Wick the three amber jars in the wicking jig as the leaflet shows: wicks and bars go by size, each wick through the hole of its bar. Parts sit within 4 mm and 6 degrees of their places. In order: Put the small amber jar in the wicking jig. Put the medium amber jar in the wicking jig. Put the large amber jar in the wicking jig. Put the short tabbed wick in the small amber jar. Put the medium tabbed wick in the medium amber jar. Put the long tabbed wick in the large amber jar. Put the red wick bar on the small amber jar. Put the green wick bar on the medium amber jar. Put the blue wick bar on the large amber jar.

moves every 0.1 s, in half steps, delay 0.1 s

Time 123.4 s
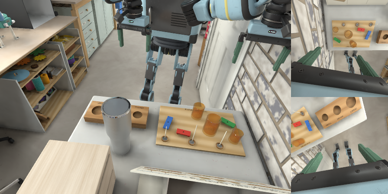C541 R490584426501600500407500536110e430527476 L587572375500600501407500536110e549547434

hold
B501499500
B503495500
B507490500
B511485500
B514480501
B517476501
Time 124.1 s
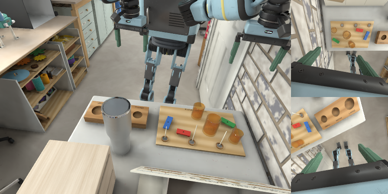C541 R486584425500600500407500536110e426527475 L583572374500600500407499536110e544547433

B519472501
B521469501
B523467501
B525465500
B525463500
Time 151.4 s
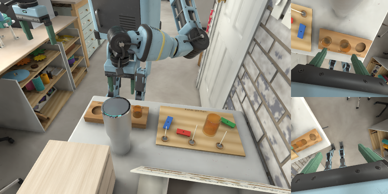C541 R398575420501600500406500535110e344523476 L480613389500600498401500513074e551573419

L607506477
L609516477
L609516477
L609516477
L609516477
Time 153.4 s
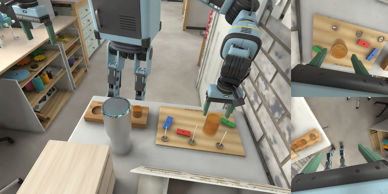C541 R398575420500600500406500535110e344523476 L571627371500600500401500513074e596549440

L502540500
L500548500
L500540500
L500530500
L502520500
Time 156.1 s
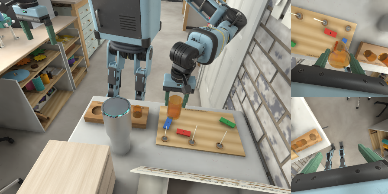C541 R398575420500600500406500535110e344523476 L525621380500600500401500513058e581564431

L393480519
L393480521
L395480521
L395480519
L395480519
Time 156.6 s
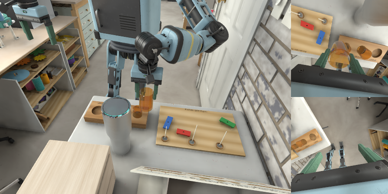C541 R398575420500600500406500535110e344523476 L497615385500600499401500513058e561572422

L393480521e417500463
L393480521e422484458
L395482519e420476459
L395488519502500502500e415484471
L397504519e411498489
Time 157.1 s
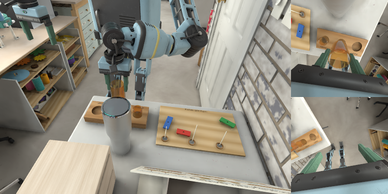C541 R398576420500600500406500535110e344523476 L471611390500600499401500513058e543570414

L405528520e413510503
L426554514
L451574509
L475574505
L492556501
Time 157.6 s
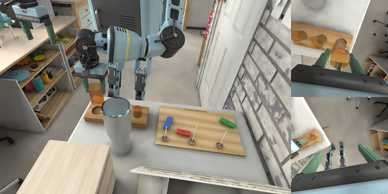C541 R398576420500600500406500535110e344523476 L448621394500600500401500513058e523573415

L500530500
hold
hold
L502500500
hold
L500500500
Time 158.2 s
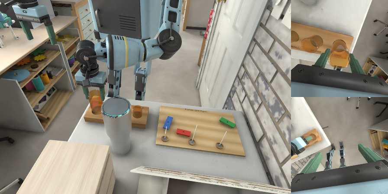C541 R398575420500600500406500535110e344523476 L447629394499600500401499513058e522575417

hold
L498500500
hold
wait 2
L502512500
L502524500
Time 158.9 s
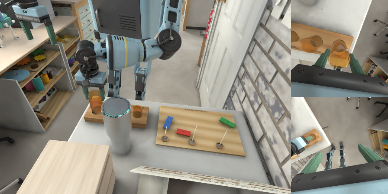C541 R398575420500600500406500535110e344523476 L447629394499600500401499513058e521576417

L502528500
L500522500
L500518500
L500514500
L500508500
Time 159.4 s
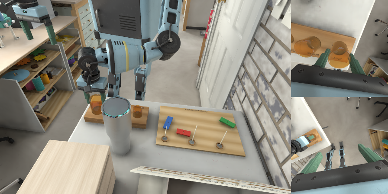C541 R398576420500600500406500535110e344523476 L447635394499600500401499513058e521577419

L500504500
L500504500500500500500
hold
R500494500 L500500500
hold
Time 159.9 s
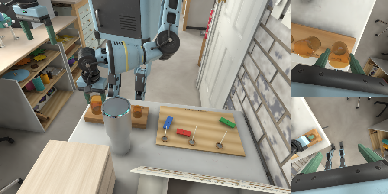C541 R398576421500600500406500535110e344523476 L447636394500600499401500513058e521577419

hold
hold
L500500500500500500514
hold
hold
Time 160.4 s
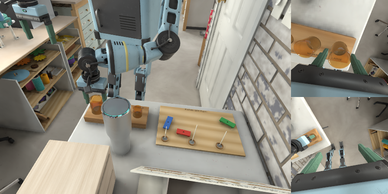C541 R398575421500600500406500535110e344523476 L447636394500600499401500513072e521578419

hold
hold
L500488498
L500476498
L500458498
L504442498
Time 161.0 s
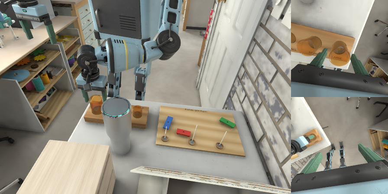C541 R398575421500600500406500535110e344523476 L447632394500600500401500513072e521577418

L515424493
L527414489500500500460
L546420479500500500460
L565438471502500500460
L580460464502500498471
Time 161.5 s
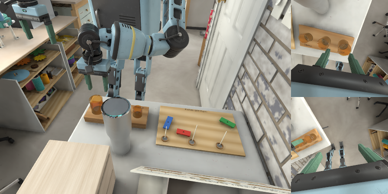C541 R398575421501600500406500535110e344523476 L455612390499600499401499513049e527571413

L589478461e573478492
L593492457500500500500e579480498
L593498455e576482506
L593502457
L593500457
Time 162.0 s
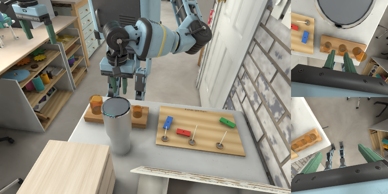C541 R398575421500600500406500535110e344523476 L480607379499600500401499513027e547566412

L593502457
L593502457
L593506457
L591510457
L585530461498500498500
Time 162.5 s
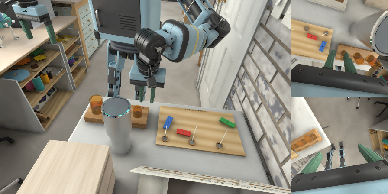C541 R398575421501600500406500535110e344523476 L505608368499600500401499513027e563561416

L576550466
L559568474
L540576482
L519572490
L509556495
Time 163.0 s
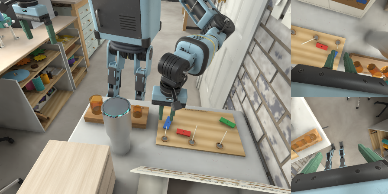C541 R398575421500600500406500535110e344523476 L521624360500600500401500513027e569562420

L502532498
Le502498498
hold
hold
L502512502
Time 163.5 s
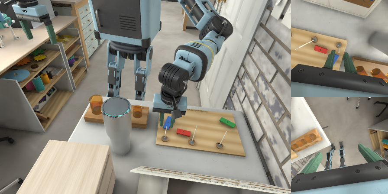C541 R398575421500600500406500535110e344523476 L522630360500600500401500513027e568564421

L504528502
L502534502
L500528500
L500520498
L502514498
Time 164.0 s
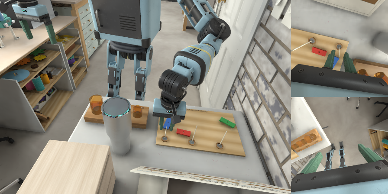C541 R398575421500600500406500535110e344523476 L522637360500600500401500513027e567567421

L502508500
hold
hold
L498500500500500500473
hold
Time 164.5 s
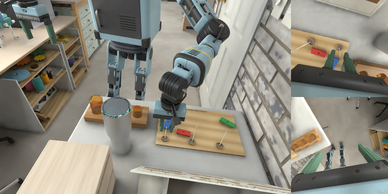C541 R398575421500600500406500535110e344523476 L522638360500600500401500513027e567567422

hold
hold
hold
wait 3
L502500502
hold
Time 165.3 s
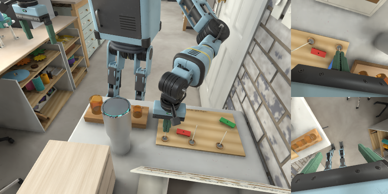C541 R398575421500600500406500535110e344523476 L522638360500600500401500513001e567567422

hold
L500502500
hold
L500498500
L500488500
L498474502
R500500500 L489458513
L473446525
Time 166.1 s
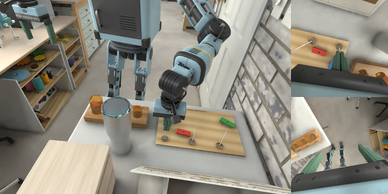C541 R398575420500600500406500535110e344523476 L522636361500600500401500513001e568566422

L455442544
L440446558
L431452567502500500500
L426458569
L428466569
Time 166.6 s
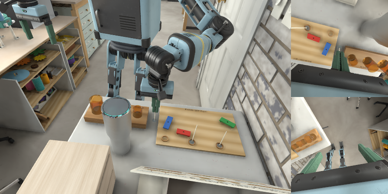C541 R398575420500600500406500535110e344523476 L509621373500600499401500513001e569565422

L433476565e475510493
L449498549e478510496
L467516531
L484518516
hold
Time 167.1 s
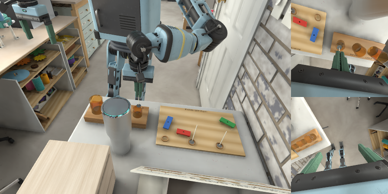C541 R398575421501600501406500535110e344523476 L494618388500600499401500513001e563568421

L500500500
hold
L500504500
L500520498
L500538498
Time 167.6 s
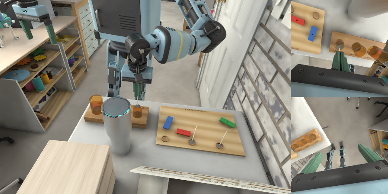C541 R398575420500600500406500535110e344523476 L493619388500600499401500513001e563568421

L500550498
L500550498
L500544500
L500532500
L500516500
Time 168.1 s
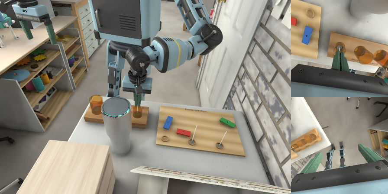C541 R398575420500600500406500535110e344523476 L493631388500600500401500513001e562572423

hold
L500502500
hold
hold
L500502500
L500504498
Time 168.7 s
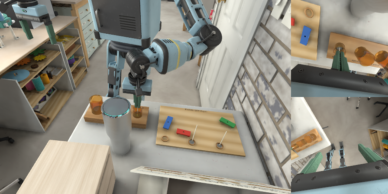C541 R398575420500600500406500535110e344523476 L493633388500600500401500513001e562573424

L500506498
L500506500
hold
L500502500
hold
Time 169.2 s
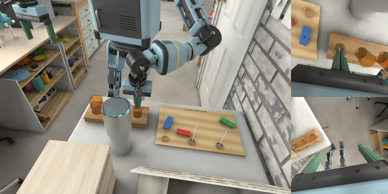C541 R398575421500600500406500535110e344523476 L493634388500600500401500513001e561573424

hold
L500502500500500500524
hold
hold
hold
hold
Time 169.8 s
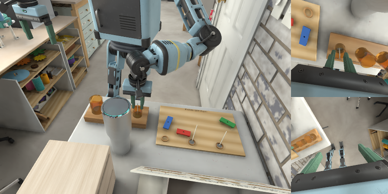C541 R398575420500600500406500535110e344523476 L493634388500600500401500513025e561574424

hold
L500492500
L500480500
L500460500
L502440498
L513422493
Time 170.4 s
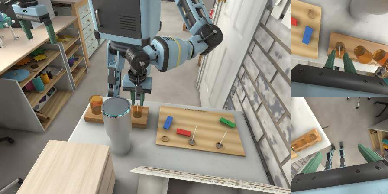C541 R398575420500600500406500535110e344523476 L493628388500600499401500513025e562572423

L531412487
L555424478
L578450468
L593480461
L599502458
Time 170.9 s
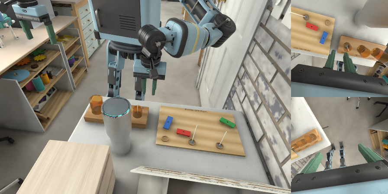C541 R398575420501600500406500535110e344523476 L510610381500600500401500513025e574561423

L599516456e552464524
L599520456
L599518456498500500500
L599520458
L601520458
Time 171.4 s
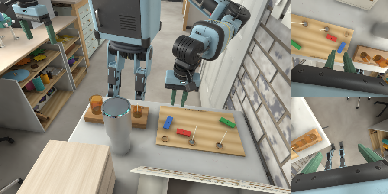C541 R398575420501600500406500535110e344523476 L534614370500600500401500513025e584554428

L601520456
L599522458
L597522458
L597522458
L593524459
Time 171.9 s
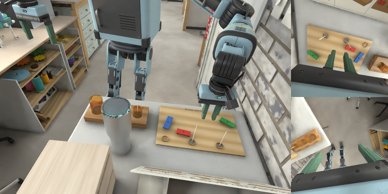C541 R398575420500600500406500535110e344523476 L561620359499600500401499513025e588551430

L578528468
L555530478498500498500
L532524485
hold
hold
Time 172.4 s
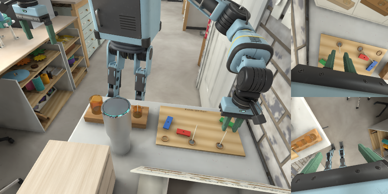C541 R398575420500600500406500535110e344523476 L577627352499600500401499513025e584554427

hold
L500502500
hold
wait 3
L498498498
hold
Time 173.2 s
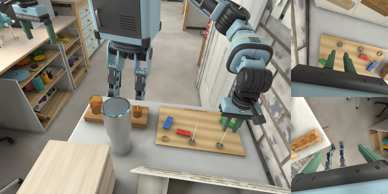C541 R398575420500600500406500535110e344523476 L577627352500600499401500513025e584554427

hold
hold
L498514504
L497528508
L497534508
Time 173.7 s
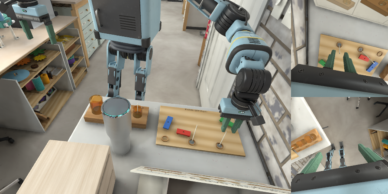C541 R398575421500600500406500535110e344523476 L576629352500600499401500513025e583554427

L500530504
L500522500
L500514500
L500506500
hold
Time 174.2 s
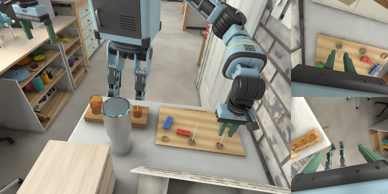C541 R398575420500600500406500535110e344523476 L576635353500600499401500513025e581558427

hold
L500500500500500500475
hold
hold
hold
hold
